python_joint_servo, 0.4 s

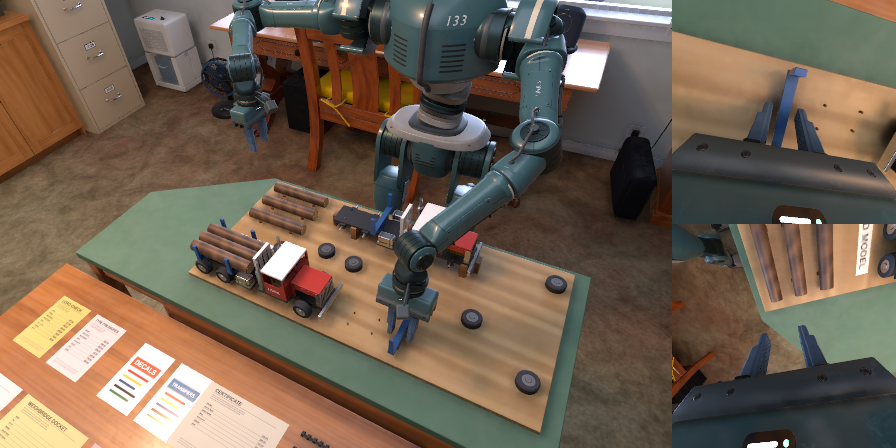R joints 75 84 -80 120 -94 86 -54, 354 -372 187, 0 0 -100, 100 0 0, 40. L joints 76 17 -103 49 -97 58 37, 630 167 35, 21 0 -98, 1 -100 0, 32. Torso joints 503. Base. Camera 1116 342 845, -61 -39 -69, -49 87 -6
right.servo_j([1.304, 1.461, -1.400, 2.100, -1.642, 1.507, -0.935])
right.gripper.move(0.040)
left.servo_j([1.325, 0.300, -1.801, 0.852, -1.686, 1.014, 0.642])
left.gripper.move(0.032)
torso.move(0.503)
base.move(0.000, 0.000, 0.000)

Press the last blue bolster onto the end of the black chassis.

left.servo_j([1.315, 0.288, -1.800, 0.826, -1.685, 1.006, 0.630])
